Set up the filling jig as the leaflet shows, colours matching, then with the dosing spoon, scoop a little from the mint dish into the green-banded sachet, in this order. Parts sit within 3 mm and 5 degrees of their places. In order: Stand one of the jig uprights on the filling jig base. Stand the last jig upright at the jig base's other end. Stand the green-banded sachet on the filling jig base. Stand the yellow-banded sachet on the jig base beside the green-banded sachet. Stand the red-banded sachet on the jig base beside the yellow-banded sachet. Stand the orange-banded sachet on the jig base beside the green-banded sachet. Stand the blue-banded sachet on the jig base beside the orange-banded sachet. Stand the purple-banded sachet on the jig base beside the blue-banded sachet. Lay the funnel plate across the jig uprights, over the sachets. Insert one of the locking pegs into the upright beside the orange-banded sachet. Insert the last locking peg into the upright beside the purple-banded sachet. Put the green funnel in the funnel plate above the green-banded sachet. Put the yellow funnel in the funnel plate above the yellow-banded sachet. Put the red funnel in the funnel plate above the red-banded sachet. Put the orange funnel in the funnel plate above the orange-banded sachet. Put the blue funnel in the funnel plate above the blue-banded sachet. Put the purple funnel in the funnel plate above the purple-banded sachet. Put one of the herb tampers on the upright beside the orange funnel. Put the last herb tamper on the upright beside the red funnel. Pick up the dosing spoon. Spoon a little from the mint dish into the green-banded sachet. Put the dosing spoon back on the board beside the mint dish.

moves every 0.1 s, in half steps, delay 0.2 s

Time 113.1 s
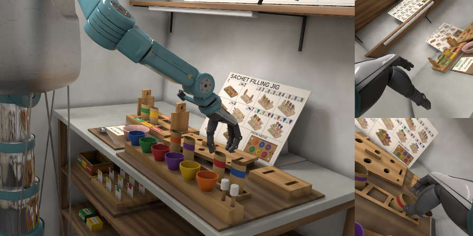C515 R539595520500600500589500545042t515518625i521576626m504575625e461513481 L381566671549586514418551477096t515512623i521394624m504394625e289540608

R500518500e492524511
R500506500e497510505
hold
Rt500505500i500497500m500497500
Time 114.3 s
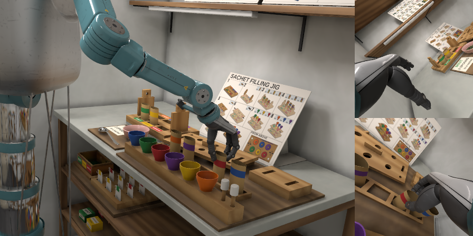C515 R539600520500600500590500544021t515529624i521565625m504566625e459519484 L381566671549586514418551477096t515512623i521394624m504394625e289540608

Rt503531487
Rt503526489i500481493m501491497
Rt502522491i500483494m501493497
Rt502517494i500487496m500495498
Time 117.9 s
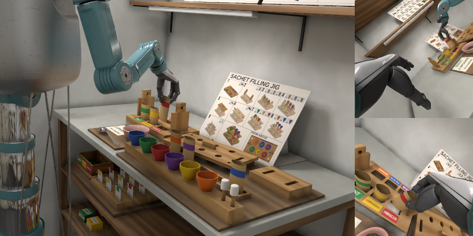C515 R494587627494599508582501557018t516530624i521563626m504563626e455551540 L381566671549586514418551477096t515512623i521394624m504394625e289540608

R500508500
R500504500t500505499
Rt500506499i500496499
hold
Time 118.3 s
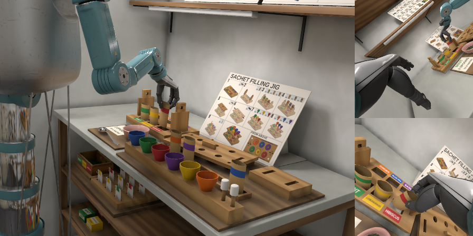C515 R494590627494599509582500557019t516530624i521563625m504563625e454551540 L381566671549586514418551477096t515512623i521394624m504394625e289540608

hold
R500504500500498497500t500505499i500497499
R498508499499496494500t500504499
R498512499t500503499i500498499m500499499
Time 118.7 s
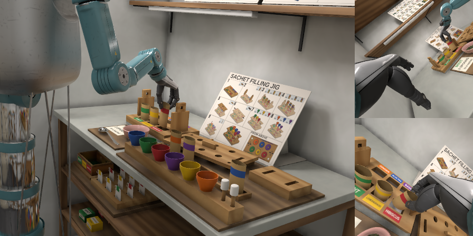C515 R494590627494599509582500557018t515530625i521563625m504563626e454551540 L381566671549586514418551477096t515512623i521394624m504394625e289540608

R500514497
R502510497500500497500t500504499
R502504497498500496500t501508498i499496499m500498499
R499506502493500495500t501512497i499493499m501496499
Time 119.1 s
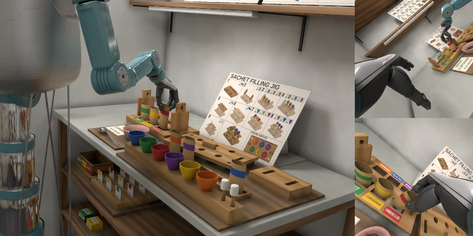C515 R494593627496600508581498558019t515529625i521563625m504563625e453551539 L381566671549586514418551476096t515512623i521394624m504394625e289540608

R494512508489500495500t501515496i499491498m501495499
R493522510492500494500
R493526510493500495500t501512497i500492498
R497524505t501508498i500495498m500497499
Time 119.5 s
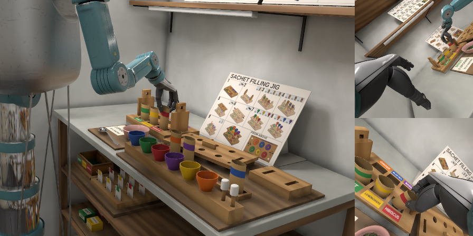C515 R493595627500600503581498558017t516531624i521563625m505563625e453552542 L381566671549586514418551476096t515512623i521394624m504394625e289540608

R498516503497500498500t501506499i500496499m500498499
R499508502t500504499i500498499m500499499
R499504502t500503499
Rt500502499i500498499
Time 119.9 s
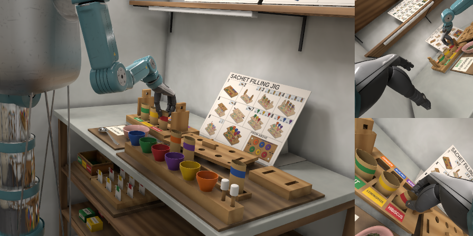C515 R493599628502600500581498558017t516531624i521562625m505563625e452552543 L381566671549586514418551477096t515512623i521394624m504394625e289540608

Ri500499500m500499500
Rt501506499i500497500
Rt501510498i500495499m500497499
Rt501509498m500497499
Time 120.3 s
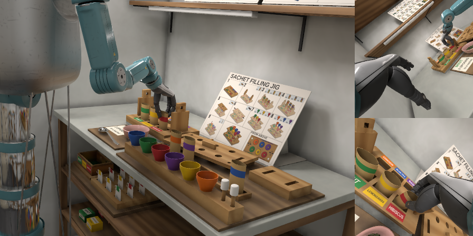C515 R493599628502600500581498558019t515529624i521563625m505563625e452552543 L381566671549586514418551477096t515512623i521394624m504394625e289540608

Rt500502499i500498499m500499499
Rt500498500i500501500m500501500
Rt500498500i500502500
Rt500497500i500503500m500502500
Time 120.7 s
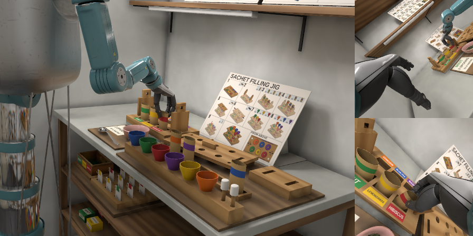C515 R493599628502600500581498558019t516530624i521563625m504563625e452552543 L381566671549586514418551477096t515512623i521394624m504394625e289540608

Rt500497500i500503500m500503500
Rt500494500i500506500m500506500
Rt500494500i500507500m500508500
hold
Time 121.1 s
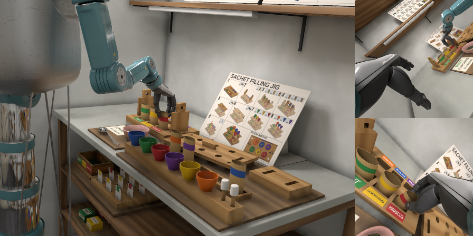C515 R493599628502600500581498558025t515526624i521567626m504566625e452552543 L381566671549586514418551477096t515512623i521394624m504394625e289540608

hold
hold
hold
hold
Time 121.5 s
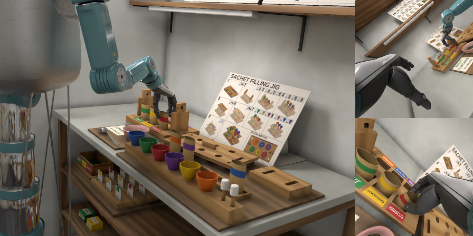C515 R493599628502600500581498558037t515521624i521573626m504574625e452552543 L381566671549586514418551477096t515512623i521394624m504394625e289540608

hold
R500482500
R501460498t500497500i500502500m500502500
R498434489
R497422473t500498500
R491438444
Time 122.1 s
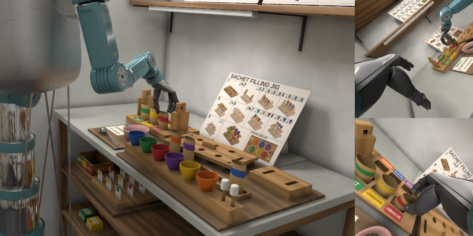C515 R493591628502600500581498558041t515519624i521574626m504575625e452552543 L381566671549586514418551476096t515512623i521394624m504394625e289540608

R489466416499502502500e498494423
R494490398
R508502393
R520508396
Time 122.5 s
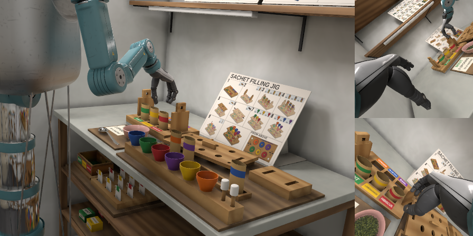C515 R491582612502600500582498558042t515518624i521575626m504575625e452550528 L381566671550586514418551477096t515512623i521394624m504394625e289540608

R529508398499502502500
R537508399
R541510401
R541514404499500502500
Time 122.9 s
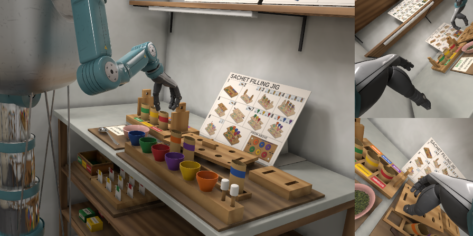C515 R497584590501600500582499557042t515518624i521575626m504575625e450543507 L381566671550586514418552477096t515512623i521394624m504394625e289540608

R541520409
R533528430
R520534455500502500500
R509530480
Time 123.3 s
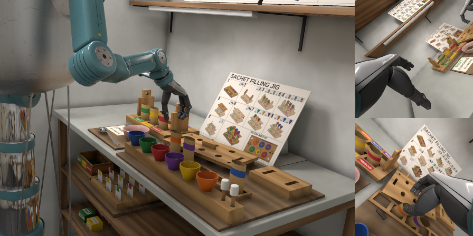C515 R505588571500600500582500557042t515518624i521575626m504575625e449534494 L381566671550586514418552477096t515512623i521394624m504394625e289540608

R503520492500500500500
R501512498
hold
R500504500
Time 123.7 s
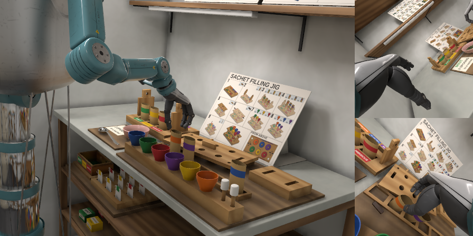C515 R506593568500600500582500557042t515518624i521575626m504575625e448533493 L381566671549586514418551476096t515512623i521394624m504394625e289540608

hold
hold
hold
R500512500
R498526499
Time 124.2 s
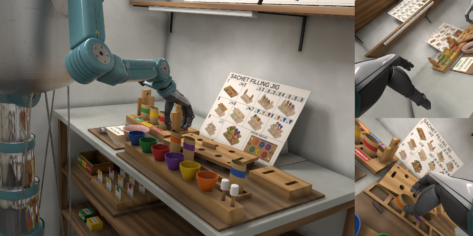C515 R506593568500600500582500557042t515518624i521575626m504575625e448534493 L381566671549586514418551477096t515512623i521394624m504394625e289540608

R497534500
R499532502500502500500
R502518501
hold
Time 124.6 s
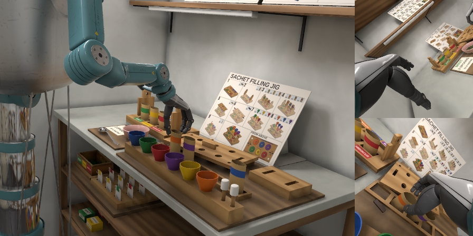C515 R506599568500600500582500557042t515518624i521575626m504575625e447536495 L381566671549586514418551477096t515512623i521394624m504394625e289540608

hold
Rt500503500i500497500m500497500
Rt500509500i500491500m500491500
Rt500509500i500491500m500491500
Rt500509499i499494499m500497499
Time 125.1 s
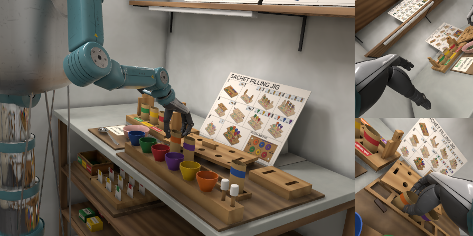C515 R506600568500600500583500556039t515520624i521573626m504574625e446536495 L381566671549586514418551477096t515512623i521394624m504394625e289540608

Rt499500500i500498500m500498500
Rt500501500i500498500m500499500
Rt501513496i500489497m500494498
Rt502520494i499486496m500493498
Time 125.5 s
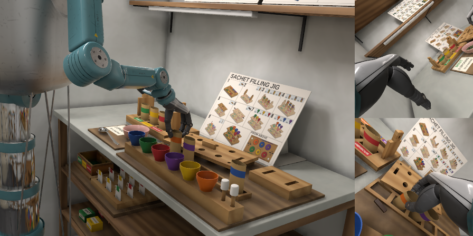C515 R506600568500600500583500556025t515527624i521566625m504568625e446536495 L381566671549586514418551477096t515512623i521394624m504394625e289540608

Rt502517495i499489496
Rt502518494i499487496m500494498
Rt502521493i499485495m500493498
hold
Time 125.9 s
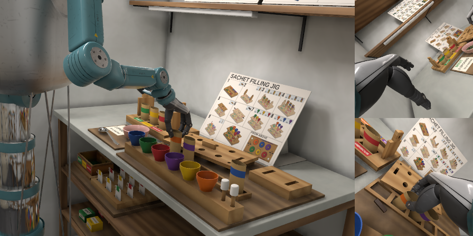C515 R506600568500600500583500556018t515530623i521563625m504564625e446536495 L381566671549586514418551477096t515512623i521394624m504394625e289540608

Rt502522492i500484494m500492497
R500498500t503520493i500485495
R500480500t502518494i500486496m500493498
R499458502t502516495i499489496m500495498
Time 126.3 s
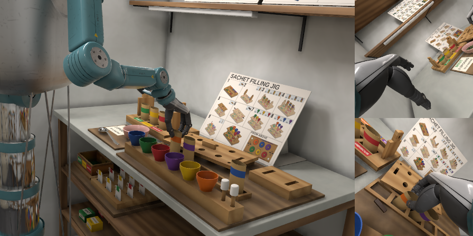C515 R506600568500600500583500556014t515533623i521561624m504562624e446536495 L381566671549586514418551477096t515512623i521394624m504394625e289540608

R492436514t502514496i499490497m500496499e516486487
R487422532502500501500t502511497i499493497m500497499e523494499
R477426557t501509498i499494498m500498499
R467440577502500501500t501508498i500495498
